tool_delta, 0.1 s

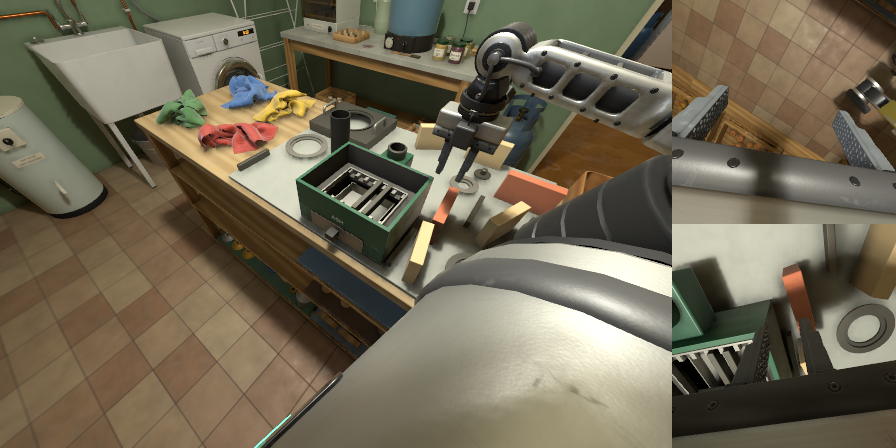R 239 314 409, -1 100 0, 78 1 -62, 32. L -414 183 61, -16 97 20, 91 22 -35, 110. Base. Head -38 50. Camera 472, 0 76 64, 100 0 0

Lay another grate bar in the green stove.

R536538506500500500500 B500500500
